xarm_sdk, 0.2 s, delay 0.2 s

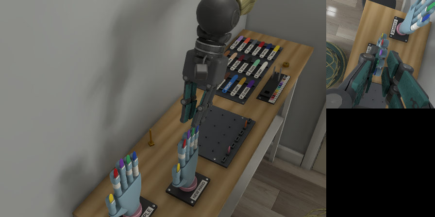R 475 361 257, -8 36 -93, 97 22 0, 16. Camera 106 794 791, 55 -50 -67, -69 -72 -3
arm.set_servo_cartesian([475.0, 361.4, 257.1, 179.8, -21.8, 103.0])
arm.set_gripper_position(121)

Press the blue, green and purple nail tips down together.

arm.set_servo_cartesian([476.6, 352.3, 245.3, 180.1, -26.5, 102.9])
